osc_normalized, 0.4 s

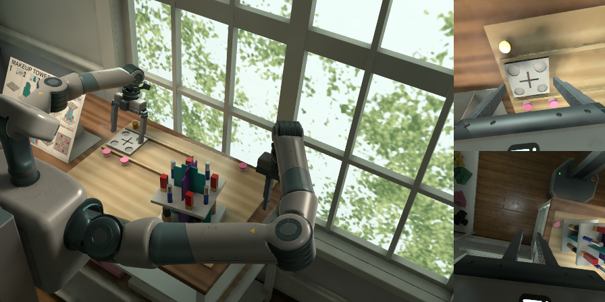R 492 -481 278, -10 -1 -100, 0 100 -1, 36. L 744 280 54, -25 0 -97, 0 -100 0, 128. Base. Camera -517 -853 1372, 68 36 -64, 50 -86 5

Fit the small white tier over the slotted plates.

[0.000, 0.000, 0.000, 0.000, 0.000, 0.000, 0.44, -0.003, 0.000, -0.002, 0.000, 0.000, 0.000, -1.00, 0.000, 0.000, 0.000]
